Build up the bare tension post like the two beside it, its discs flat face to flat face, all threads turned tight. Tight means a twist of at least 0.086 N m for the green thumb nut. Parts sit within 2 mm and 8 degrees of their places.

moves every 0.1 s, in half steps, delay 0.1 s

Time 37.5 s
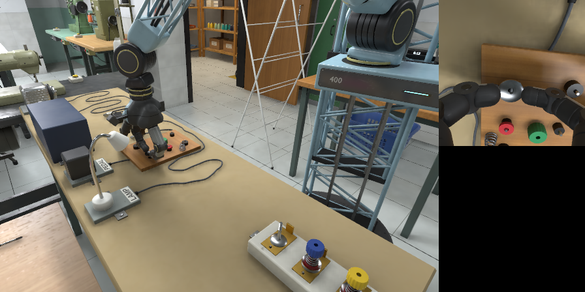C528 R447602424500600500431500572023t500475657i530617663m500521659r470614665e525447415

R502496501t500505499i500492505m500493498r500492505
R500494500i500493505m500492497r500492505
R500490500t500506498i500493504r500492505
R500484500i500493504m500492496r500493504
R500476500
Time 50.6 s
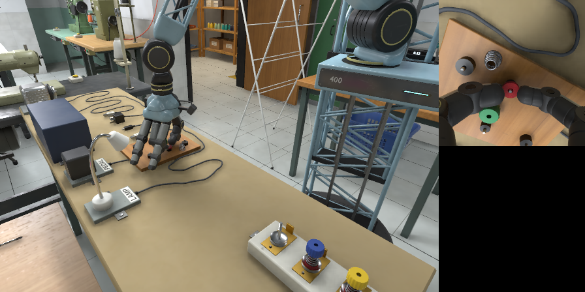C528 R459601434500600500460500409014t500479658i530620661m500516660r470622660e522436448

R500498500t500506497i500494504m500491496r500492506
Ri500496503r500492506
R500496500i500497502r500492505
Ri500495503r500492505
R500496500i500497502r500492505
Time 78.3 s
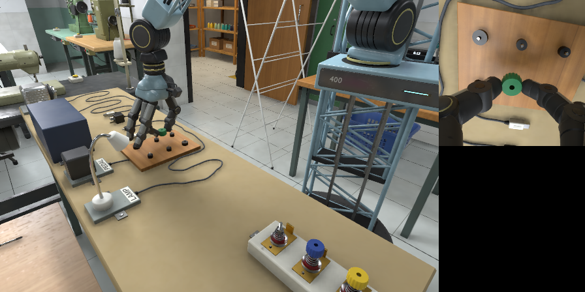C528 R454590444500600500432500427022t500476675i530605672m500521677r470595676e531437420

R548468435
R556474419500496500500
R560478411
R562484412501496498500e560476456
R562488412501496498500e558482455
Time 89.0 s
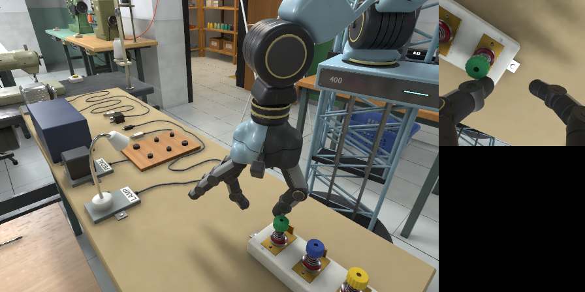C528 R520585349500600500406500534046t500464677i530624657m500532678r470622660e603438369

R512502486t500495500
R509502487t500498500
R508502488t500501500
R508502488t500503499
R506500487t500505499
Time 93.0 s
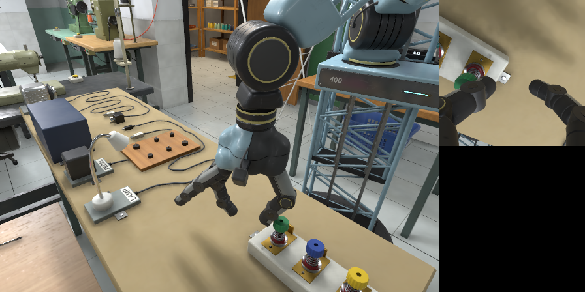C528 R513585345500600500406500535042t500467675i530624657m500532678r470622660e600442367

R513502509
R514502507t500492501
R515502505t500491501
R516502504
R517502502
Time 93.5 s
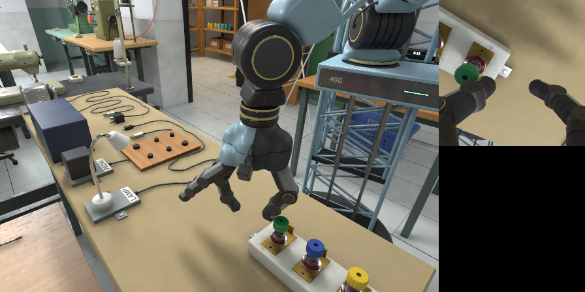C528 R515585348500600500406500535042t500467676i530624657m500532678r470622660e600440368

R516502499t500491501
R515502496
R516502495t500490502
R517502493
R518502491t500489502
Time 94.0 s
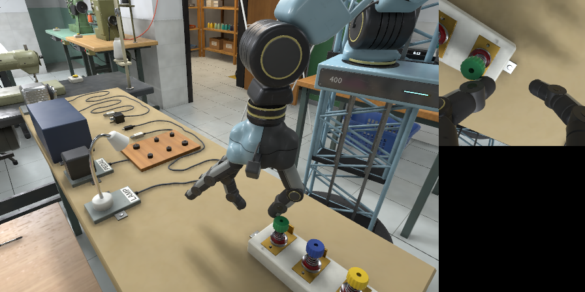C528 R518585349500600500406500534043t500466676i530624657m500532678r470622660e602439369

R515502487
R513502488
R510502489t500498500
R510502489t500501500
R508502488t500503499
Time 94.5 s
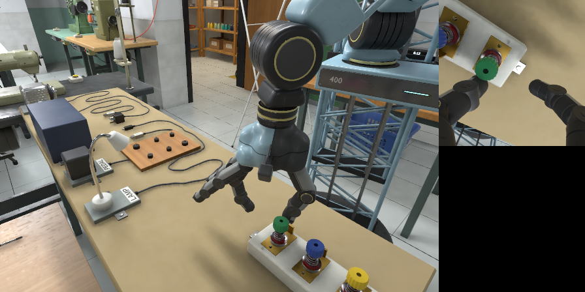C528 R522585348500600500406500534052t500457677i530624657m500532678r470622660e604438369

R506500487t500505499
R506500487t500506499
R504500487t500506499
R503500486t500507499
R500500487t500507499
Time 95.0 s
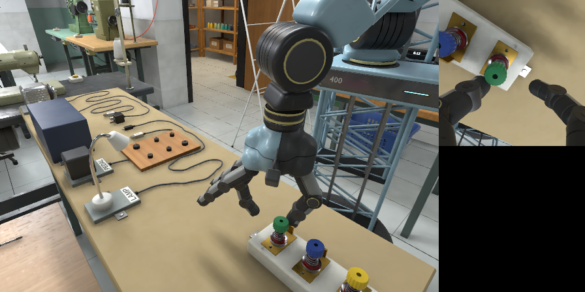C528 R524586345500600500406500534049t500460676i530624657m500532678r470622660e606438368

R498500486t500508499
R497500487t500508499
R495500488t500509498e507512490
R493498487e505512489
R491498487t500509498e499508493
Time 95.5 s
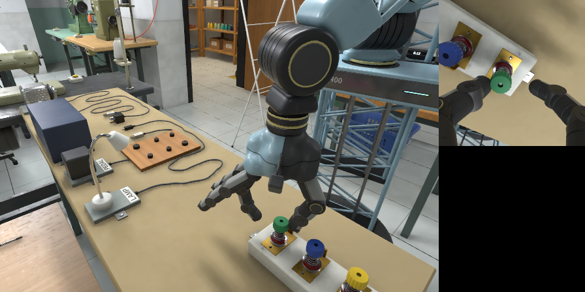C528 R525586342500600500406500534047t500462676i530624657m500532678r470622660e607440367

R487498489t500509498
R486500493t500510498
R487500494
R487498496t500510498
R486498497t500510498
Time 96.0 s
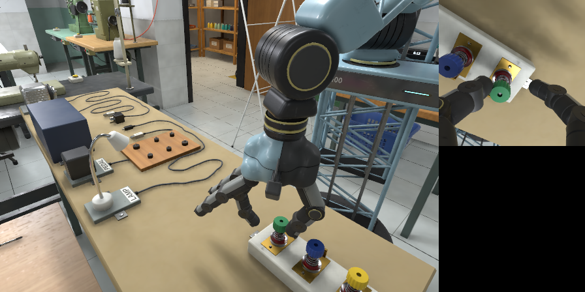C528 R523586339500600500406500534046t500463676i530624657m500532678r470622660e607442366

R483498498t500510498
R482498500t500511498
R483500503
R484500505
R486498506
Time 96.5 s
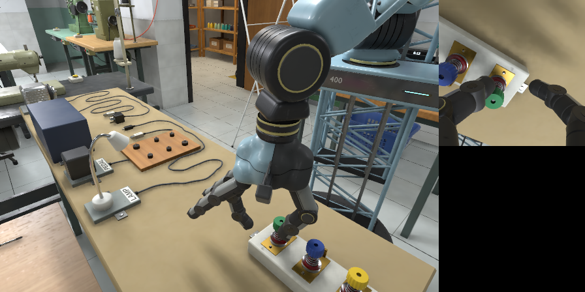C528 R520586337500600500406500535043t500467676i530624657m500532678r470622660e605443365

R485498508
R486498511t500506498
R487498512t500504498
R490500511t500502499
R490500511t500500499
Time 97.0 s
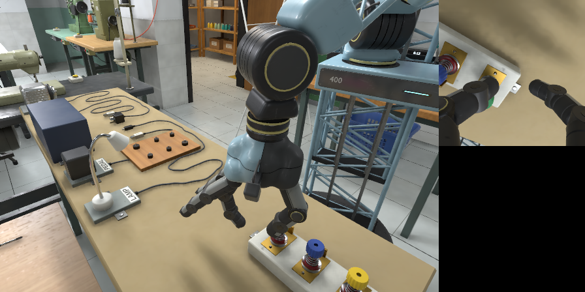C528 R516586338500600500406500535038t500472675i530624657m500532678r470622660e603444365

R491500513t500498500
R493500514t500496501
R495500511t500495501
R495500511t500494501
R496500513t500494501
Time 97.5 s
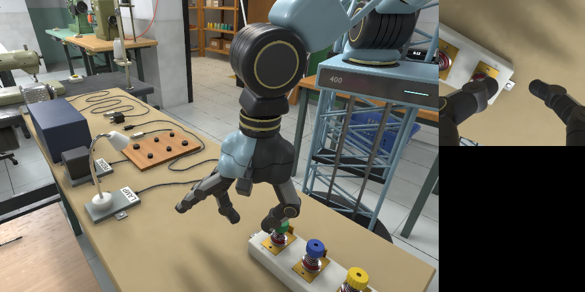C528 R514586340500600500406500535039t500470674i530624657m500532678r470622660e601443365

R499502515t500494501
R502502514t500494502
R504502513
R505502512t500494502
R507502513t500494502
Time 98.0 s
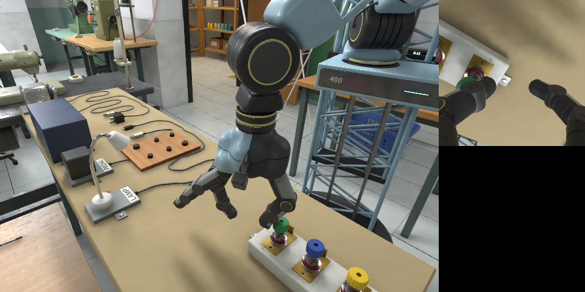C528 R513586344500600500406500535042t500467675i530624657m500532678r470622660e599442366

R510502512t500493502
R512502513
R513502511
R511502510t500492501
R507502508
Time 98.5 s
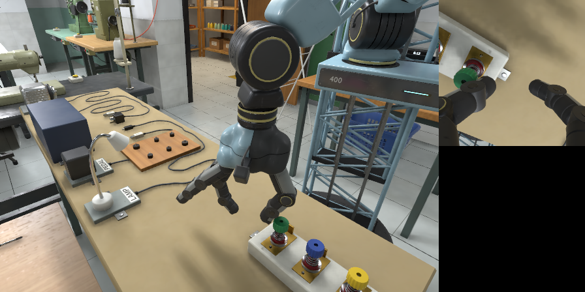C528 R514585347500600500406500535042t500467676i530624657m500532678r470622660e599441367

R502502510t500492501
R497502510e504504497
R497502510e502504496
Rt500499500e501502498
Rt500502500
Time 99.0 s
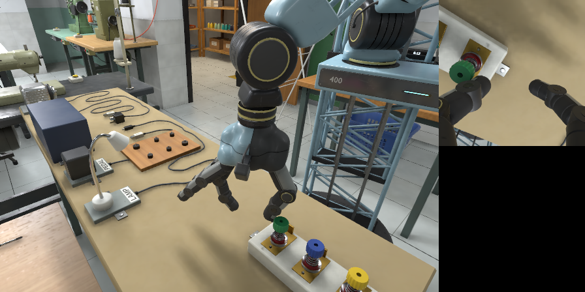C528 R514586349500600500406500534049t500460677i530624657m500532678r470622660e599441368

Rt500504499
Rt500504499
R499498502t500503499
R513500511t500502500
R530500520
R546500512
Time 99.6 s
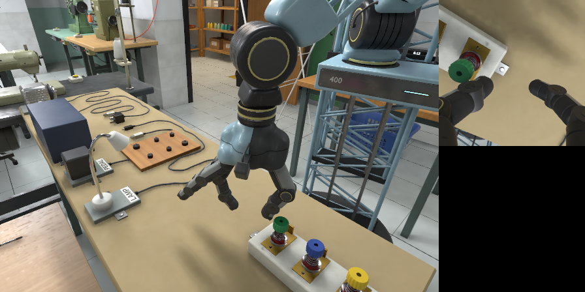C528 R515586350500600500406500534045t500464676i530624657m500532678r470622660e600440368

R552500495
R546500474
R537500461t500501500m500499500r500503497
R521500453t500505500m500496500
R505500449t500505500e517524479
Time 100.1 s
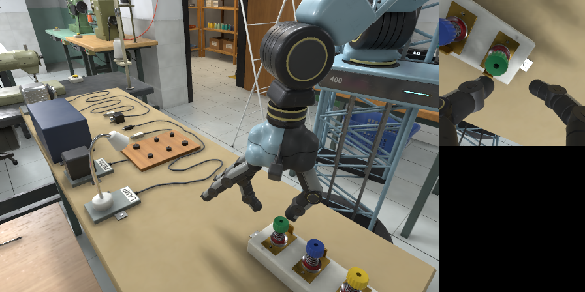C528 R526586347500600500406500535044t500465676i530624657m500532678r470622660e608437369

R498500463t500502500r500503497e511520483
Rt500508498i500496504m500489497r500501499e502510492
R498500499500500500500t500501500i500501500m500499500r500504496
Rt500505499i500498501m500494499r500503497
Rt500499501i500501499m500503502r500505496
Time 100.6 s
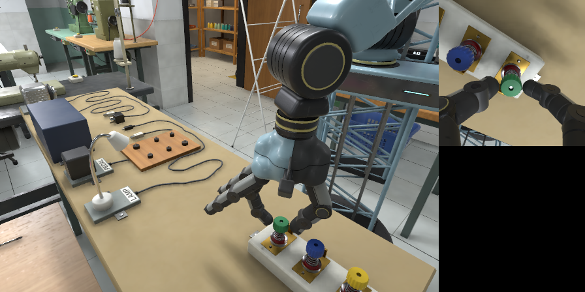C528 R527586340500600500406500534029t500472675i530623658m500524676r470620661e610441366

Rt500503500i500502498m500499501
Rt500504501m500497501
Rt500502500m500499500
Rt500506498i500501499m500490497r500500499
Rt500512495i500498502m500481492r500497503
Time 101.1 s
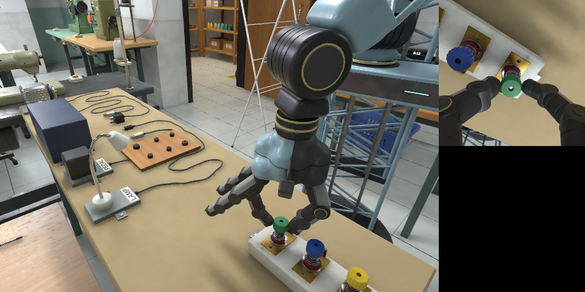C528 R527586340500600500406500534026t500474676i530622660m500523678r470623659e610441366

Rt500516493i500494505m500475489r500493506
R500498500500502500500t500516494i500492506r500493506
R498498499500518500500t500516494i500492506m500476490r500492506
R498498499500538500500i500493505r500494505
R498498499500548500500i500493505r500495504
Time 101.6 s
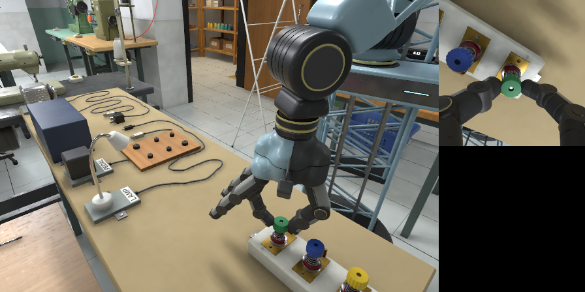C528 R527586340500600500408500539021t500476675i530613667m500520677r470613667e611441366

R500498500500552500500
R498498499499554502500
R498498499499554502500i500500499
R498496499500554500500e521522484
R498498499500552500500i500500499r500499500
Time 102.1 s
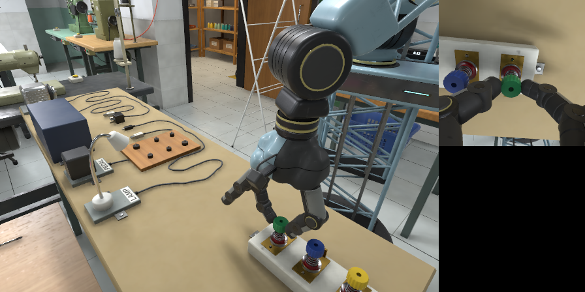C528 R527586340500600500431499573021t500476675i530606671m500520677r470608670e615445363

R498498499500554500500i500494503
R498496499500554500500i500492505r500498501
R498498499500554500500i500492504r500495503e520522487
R498498499499552502500
R498496499499542502500
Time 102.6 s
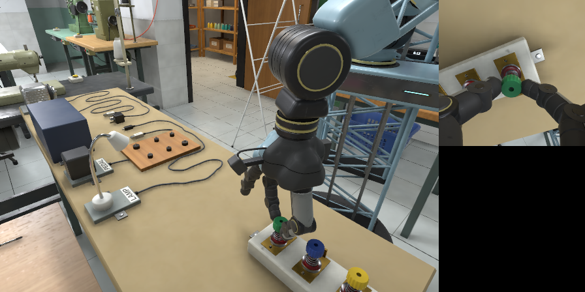C528 R527586340500600501477499597021t500476675i530599675m500520677r470605672e620451359

R500500500500500500500i500497501r500497501
hold
Rr500498501
Rm500476489r500496502
hold
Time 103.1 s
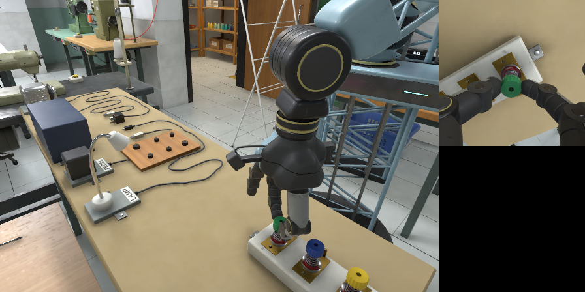C528 R527586340500600501486499599021t500476675i530595676m500520677r470600674e621451359

Rt500515494m500477490r500498501
Rt500507498m500489496r500501500
Rt500499500m500500501r500502499
Rm500501500
hold
Rt500499500
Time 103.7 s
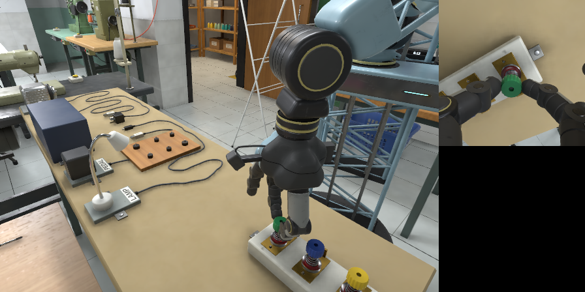C528 R527586340500600501486499599025t500474675i530595676m500522678r470598675e621451359

Rm500501500
Rt500494500i500504498m500506500r500504498
Rt500491500i500515492m500510500r500514491
Rt500493500i500520489m500508500r500516490
Rt500497501i500519488m500504501r500516489
Ri500514489r500513491
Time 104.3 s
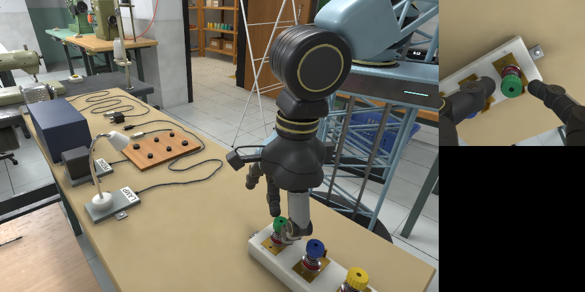C528 R527586340500600501486499599042t500466675i530611667m500531677r470612667e621451359

Ri500510492r500509493
R499490502r500506495
R499472502
R505452507i500501499e518474518
R513434518e529462528
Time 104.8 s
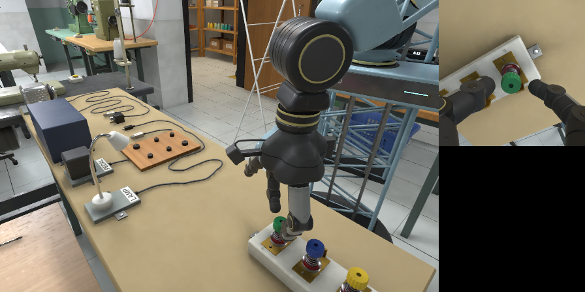C528 R527584340500600501486499599042t500466676i530624658m500532678r470624658e621450360

R525426535e537448538
R537426552e542438550
R542436559e545440554
R545444558
R538456550
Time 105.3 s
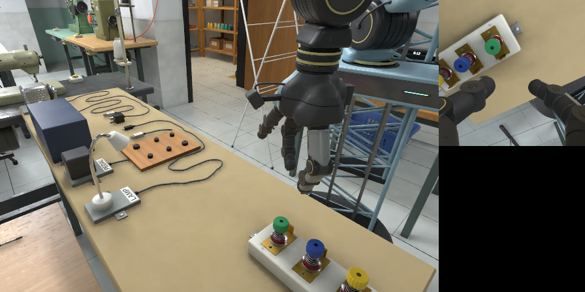C528 R535565352499600500486500599042t500466676i530624657m500532678r470624657e631436371

R528468538
R515482523
hold
hold
hold
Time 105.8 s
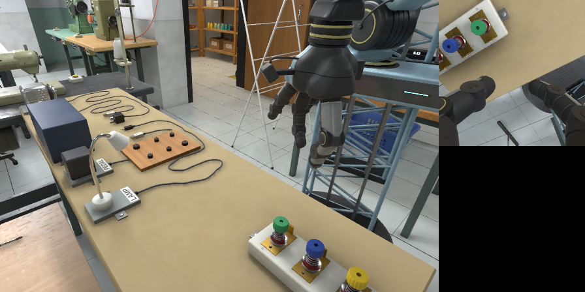C528 R540559359500600500486500599042t500466676i530624657m500532678r470624657e636428380

hold
hold
hold
hold
hold
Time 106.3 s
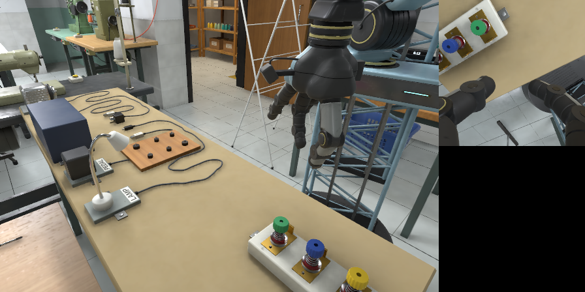C528 R540559359500600501486499599042t500466676i530624657m500532678r470624657e636428380

hold
hold
hold
hold
hold
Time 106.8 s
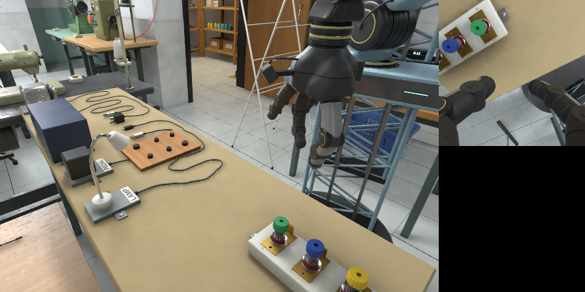C528 R540559359500600501486499599042t500466676i530624657m500532678r470624657e636428380

done
